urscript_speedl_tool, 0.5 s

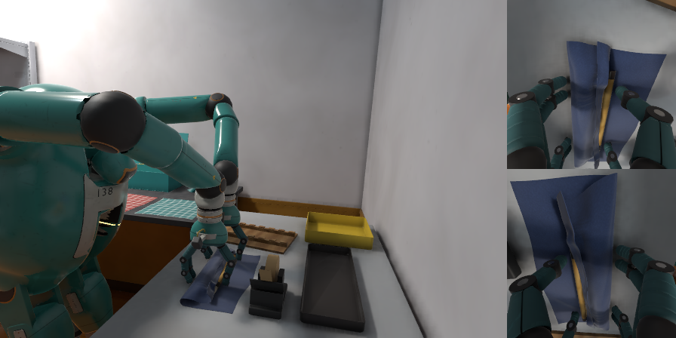R -93 398 745, 0 100 0, -98 0 19, 72, tips 0 -45 145, 12 43 147, -12 44 147. L -68 399 884, 1 100 0, 98 -1 -17, 71, tips 0 45 146, 12 -44 147, -12 -44 147. Base. Camera 420, 1 17 99, 100 -5 0

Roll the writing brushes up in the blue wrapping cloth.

speedl(in_tool([0.000, -0.001, 0.002, 0.00, 0.00, 0.00]), a=5) # right
rq_move(129) # right
set_thumb([0.000, 0.010, 0.000]) # right
set_index([0.000, -0.010, 0.000]) # right
set_middle([0.000, -0.010, 0.000]) # right
speedl(in_tool([0.000, 0.000, 0.000, 0.00, 0.00, 0.00]), a=5) # left
rq_move(130) # left
set_thumb([0.000, -0.011, 0.000]) # left
set_index([0.000, 0.011, 0.000]) # left
set_middle([0.000, 0.011, 0.000]) # left
set_base([0.000, 0.000, 0.000])
